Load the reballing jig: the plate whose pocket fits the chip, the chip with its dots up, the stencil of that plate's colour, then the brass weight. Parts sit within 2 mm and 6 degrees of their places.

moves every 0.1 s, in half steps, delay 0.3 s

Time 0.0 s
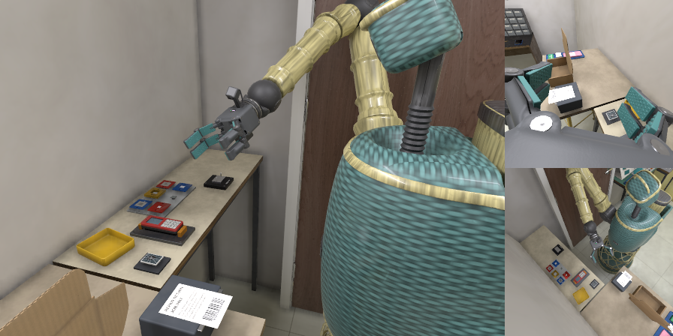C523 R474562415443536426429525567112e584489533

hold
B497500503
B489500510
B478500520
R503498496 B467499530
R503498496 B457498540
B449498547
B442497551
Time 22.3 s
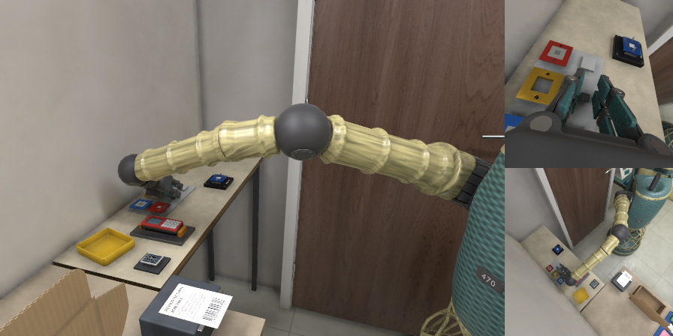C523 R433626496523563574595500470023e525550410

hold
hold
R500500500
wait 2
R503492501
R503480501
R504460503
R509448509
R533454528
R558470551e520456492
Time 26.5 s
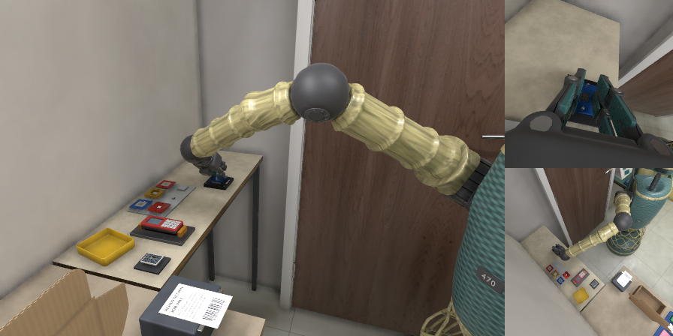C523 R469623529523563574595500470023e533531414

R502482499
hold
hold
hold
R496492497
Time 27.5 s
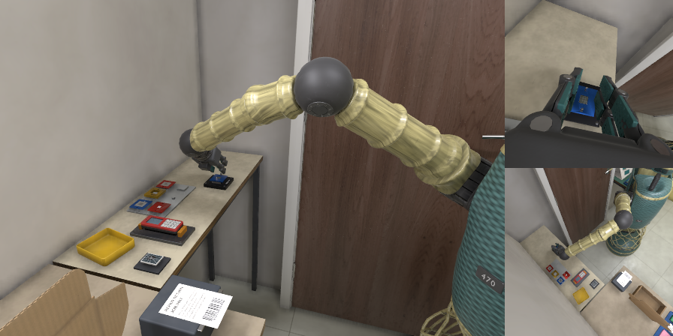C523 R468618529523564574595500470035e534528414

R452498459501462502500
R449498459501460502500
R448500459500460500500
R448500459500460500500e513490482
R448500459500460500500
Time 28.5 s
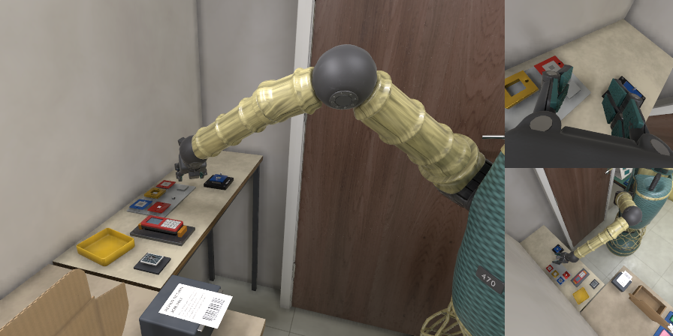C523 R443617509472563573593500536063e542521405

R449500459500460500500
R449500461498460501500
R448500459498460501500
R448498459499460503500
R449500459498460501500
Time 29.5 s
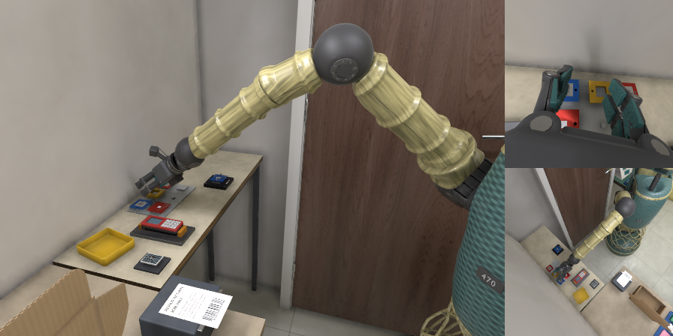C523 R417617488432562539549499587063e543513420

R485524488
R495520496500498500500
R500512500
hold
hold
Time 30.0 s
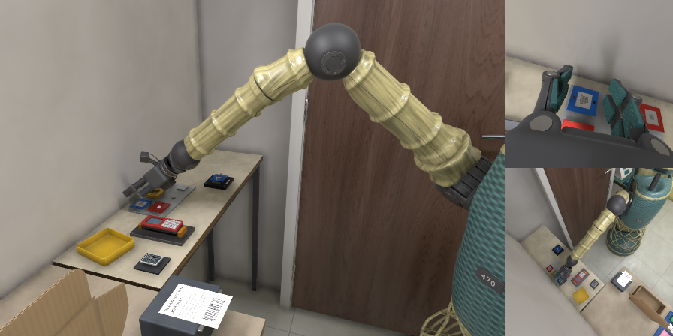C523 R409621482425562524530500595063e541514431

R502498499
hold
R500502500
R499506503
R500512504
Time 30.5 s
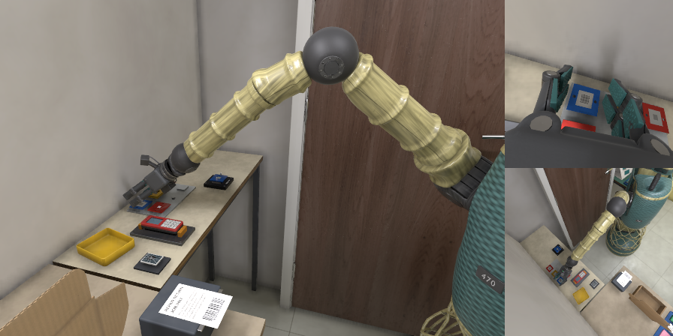C523 R409623482425562524530500595063e540515430

R499514503
R499512503
R500508500
hold
R502500499
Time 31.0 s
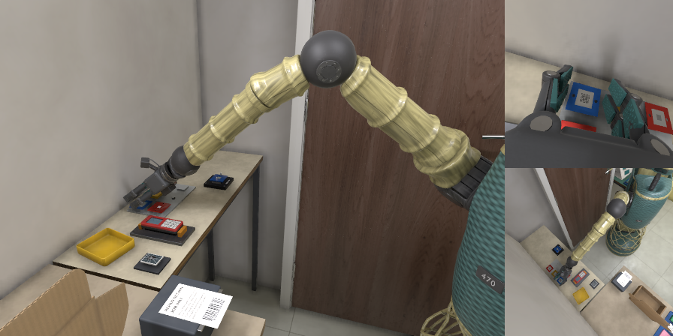C523 R409625483425562524530500595063e539517429

hold
R500500500500500500487
hold
hold
hold
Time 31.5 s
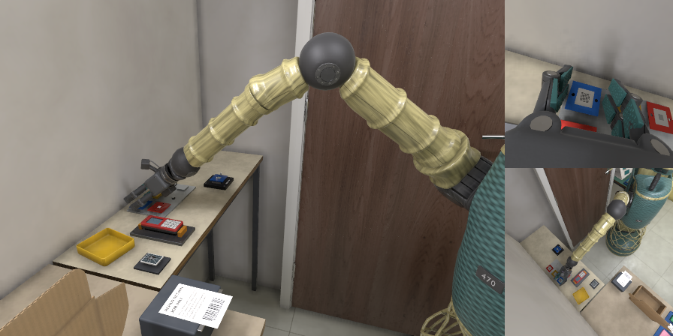C523 R409626483425562524530500595061e538518429

R502494499
R502486499500500500494
R503472501
R504458503
R521456514
R546466533e532458524
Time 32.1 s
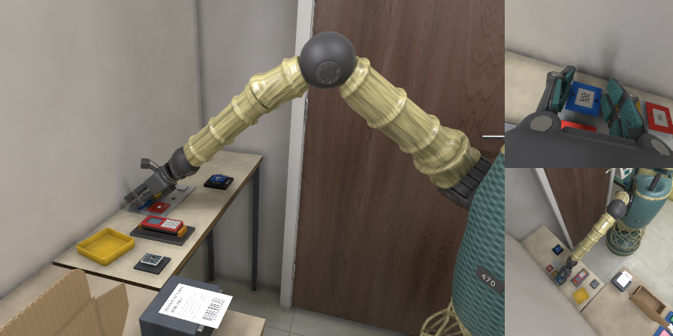C523 R409624483425562524530500595055e539516430

R566480549e532460518
R578490559e530464514
R585496564
R586500566
R585498564
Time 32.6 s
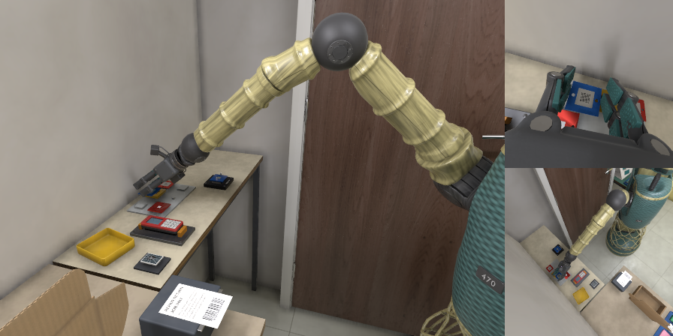C523 R417616489425562524530500595055e546507435

R585498564e526474525
R585498564e526474534
R585500564
R581500562
R577498557
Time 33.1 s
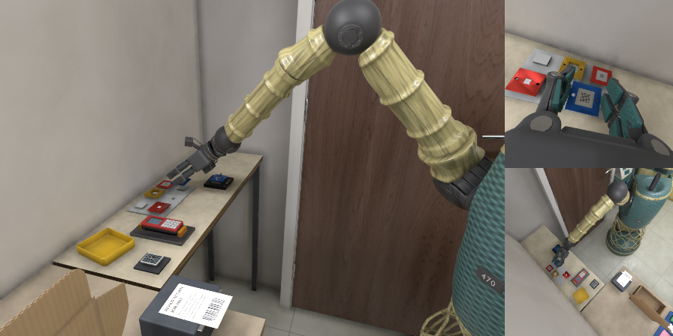C523 R440616507425562524530500595055e553500438

R567498551e523480540
R556500543e520484539
R542502533e513490525
R528506519e503498514
R517508511500500500500e496504506
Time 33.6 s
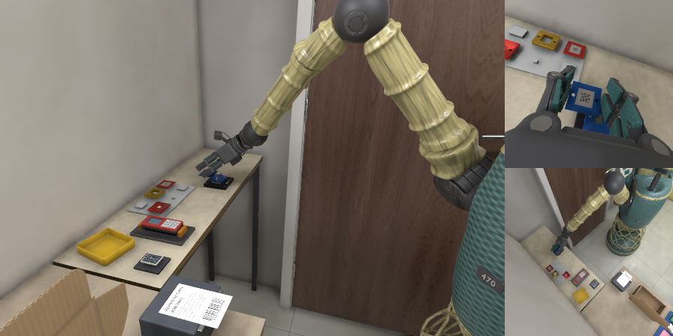C523 R462616524425562524530500595055e560493449

R510512506e492508502
R504512503e490508498
hold
hold
hold
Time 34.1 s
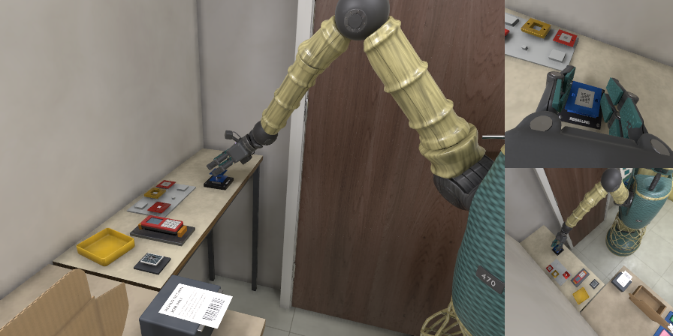C523 R468618529425562523530500595055e560493451

R501504502
R500510504
R500516504
R498518501
R499516498
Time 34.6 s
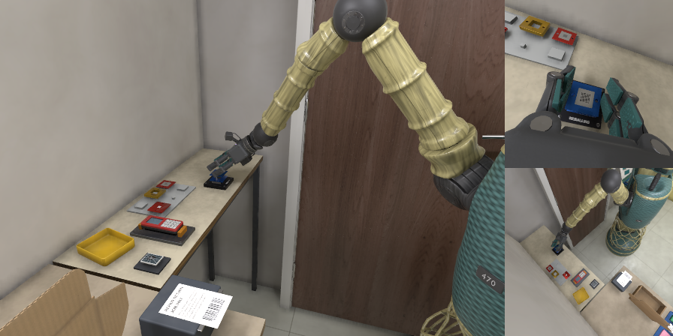C523 R468620529425562523530500595055e558495451

R500510500
R502504499
hold
hold
hold
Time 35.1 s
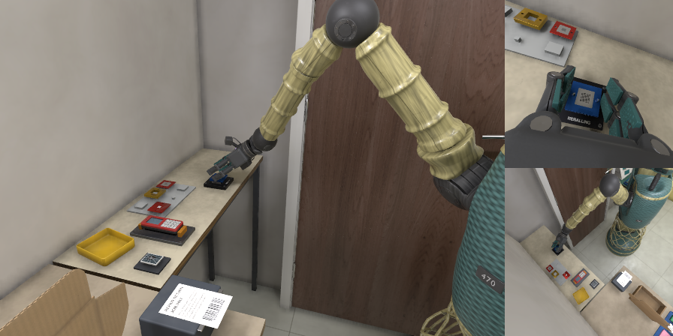C523 R468624530425562524530500595055e555497450

R500500500500500500510
R500500500500500500508
hold
hold
R501494497
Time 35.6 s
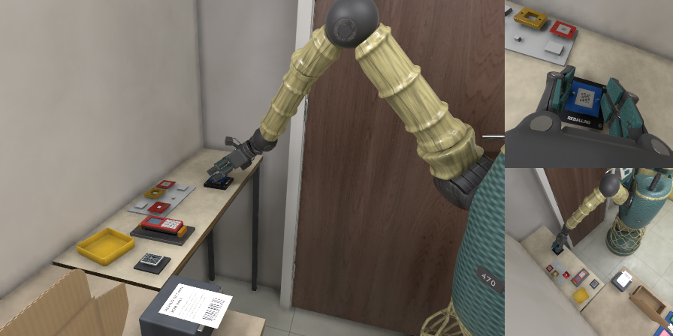C523 R468624530425562523530500595060e555497450

R499486498
R496476497
R490464494
R471468483e519484497
R445480468e500500491
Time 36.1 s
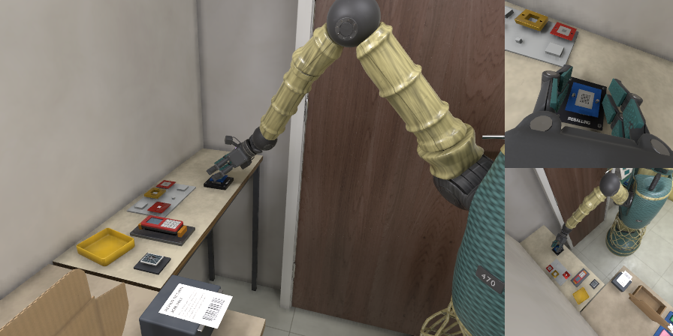C523 R468622529425562523530500595064e556497450

R424496458e484514481
R413500453e473522478
R412500451e472524481
R411500449e472526485
R408500448
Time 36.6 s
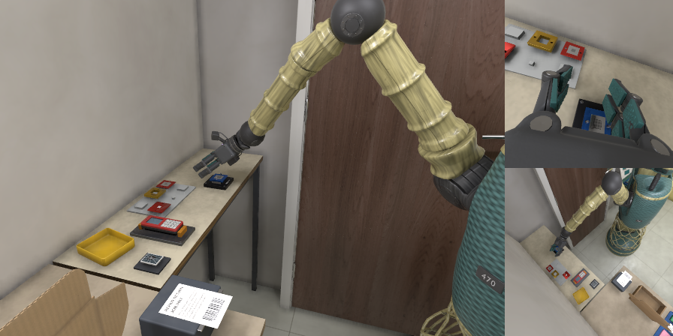C523 R455617522425562523530500595063e557495449

R408500448
R412498451
R418500454
R433504462
R450514472
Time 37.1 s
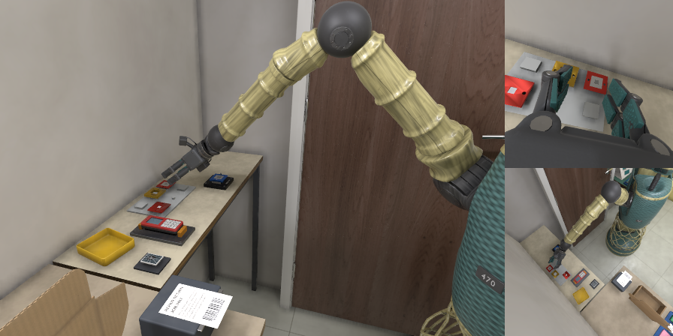C523 R430617509426562523530500595063e550502445

R468518481
R486518491
R498512496
R502504499
hold
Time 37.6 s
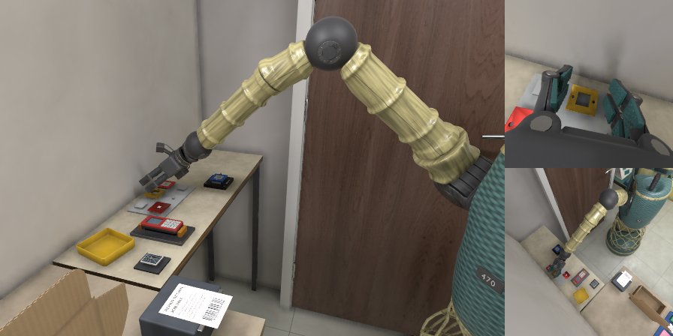C523 R416620501426562523530500595063e543510445

hold
R501502502
R501506502
R499512503
R499514503
R501512502
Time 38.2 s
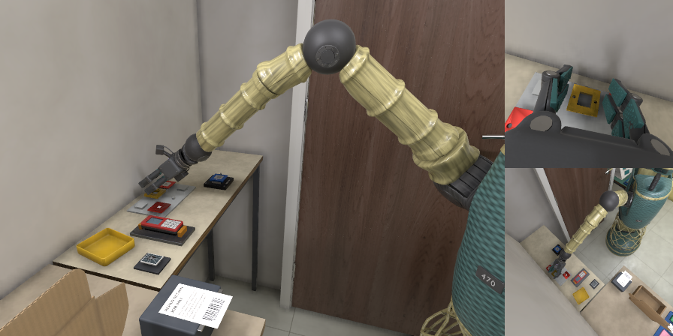C523 R416622501425562523530500595063e542511443

R502508499
hold
hold
hold
R502500499500500500486
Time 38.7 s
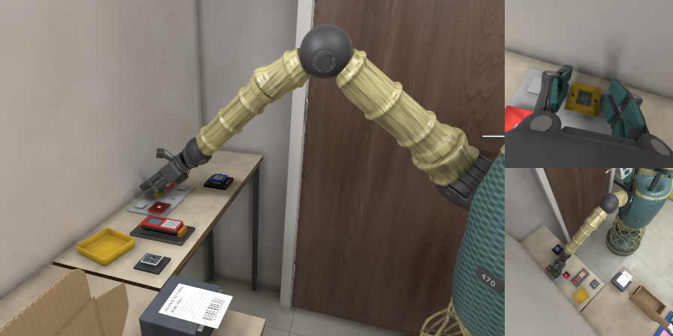C523 R415625501425562523530500595064e540514442

hold
hold
hold
R500494500
R500486500
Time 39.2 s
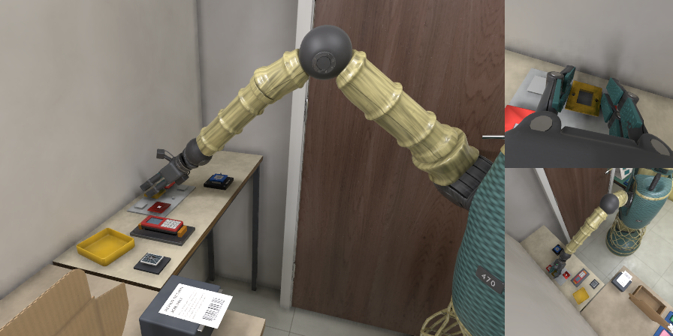C523 R416625501425562523530500595056e540514442

R503470501e518478518
R510450502e531462529
R531448513e539454527
R561464532e539456514
R585482544e536462500
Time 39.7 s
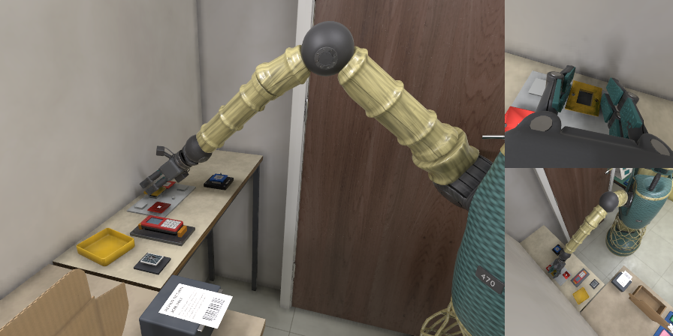C523 R416621501425562523530500595056e541512443

R597492549e534464496
R601496552e531468500
R602498553e530470507
R602498553e531472511
R599498553e531474516
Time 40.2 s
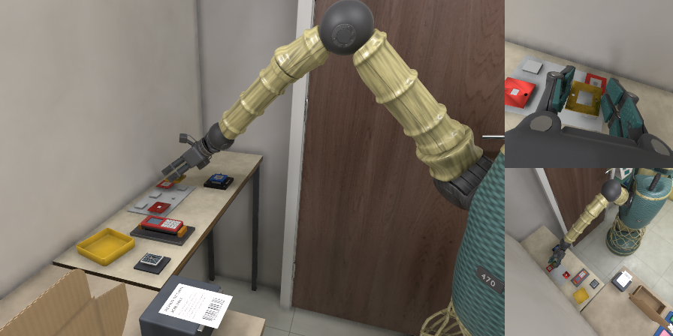C523 R438615513425562523530500596056e553499446

R588498545e528476519
R573498537e523480519
R555500528e516488514
R540506520e507496510
R524510512e500502504
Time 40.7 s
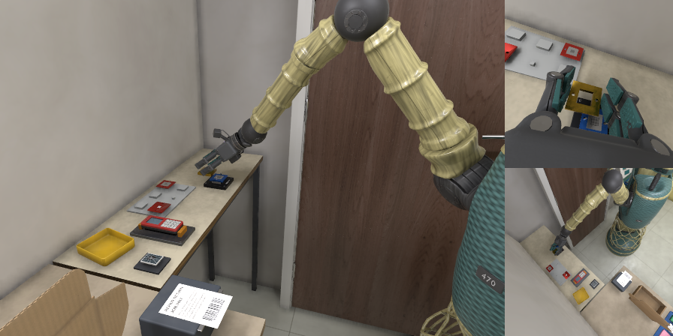C523 R462615526425562523530500595056e560493450

R512512505500502500500e494506501
R505510502
hold
hold
hold
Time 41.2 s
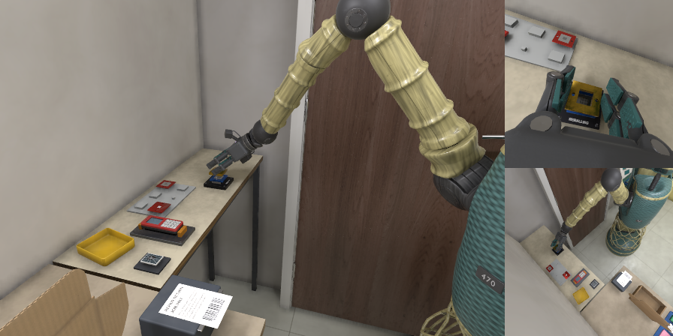C523 R468618529425562524530500595056e560493451

R500504500500498500500
R499508503
R499514503
R500516500
R501514497
R502508499
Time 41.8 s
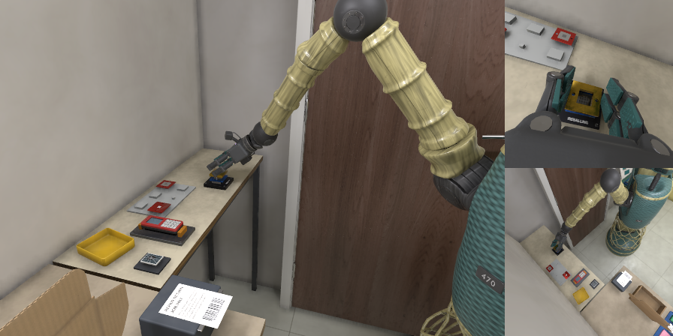C523 R468620530425562523530500596056e559494452

hold
R500500500
hold
hold
R500500500500500500510
R500500500500500500507
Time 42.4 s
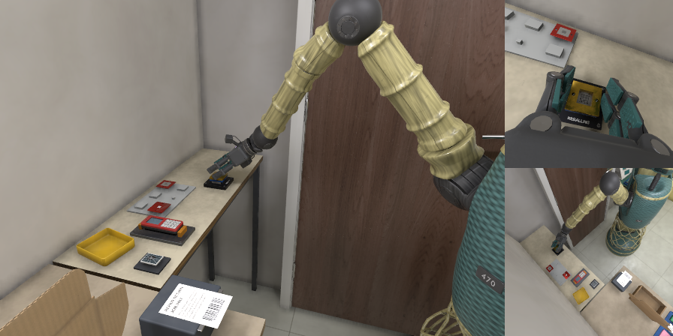C523 R468622530425562523530500596056e557496451

hold
hold
R501498497
R501486497
R502472499500500500540
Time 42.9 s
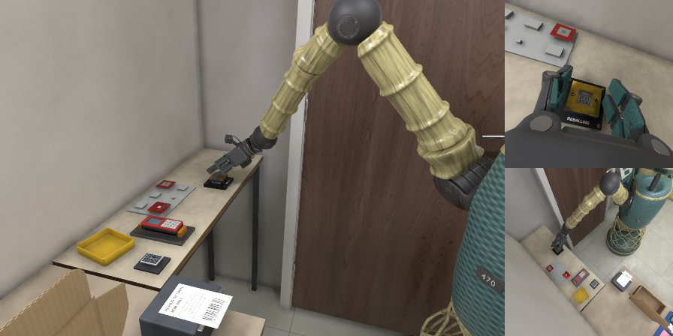C523 R468622530425562523530500596063e556496451

R508452498502500499540
R513438495500500500540e556454509
R524428490500500500534e573446512
R533428490e579446509
R529444490
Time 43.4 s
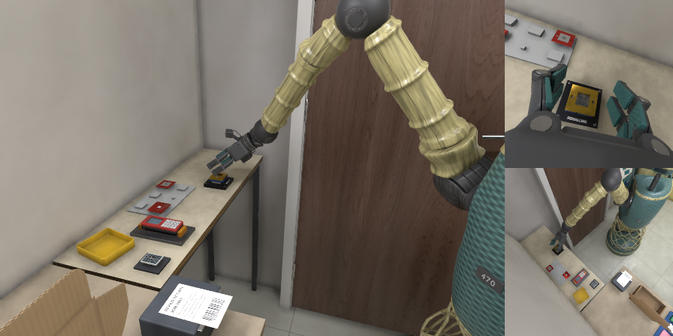C523 R469613529425562523530500595101e564490452

R517464494
R507486496
R502496499
hold
hold
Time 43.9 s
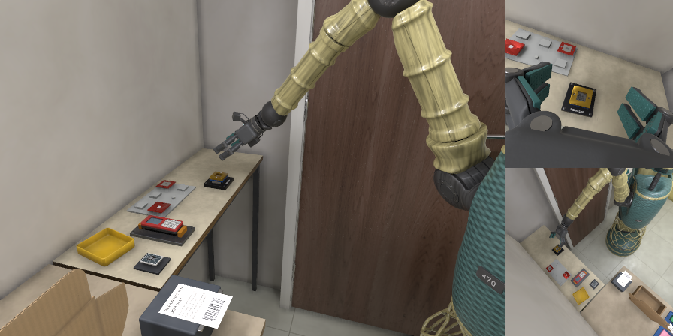C523 R475601527425562523530500596112e578481453

hold
hold
hold
hold
hold
